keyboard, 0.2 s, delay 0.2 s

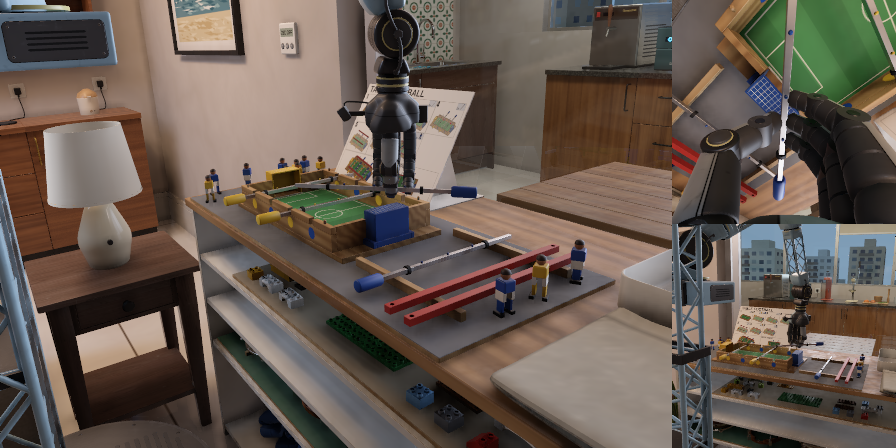R 93 288 1060, -3 100 3, 19 -2 98, 2, tips 0 -14 175, 30 12 178, 0 11 178, -30 11 178. Base. Camera 420, -2 32 95, 100 6 0

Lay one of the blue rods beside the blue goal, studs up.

> a13 f11 w32 i1 q15 x2
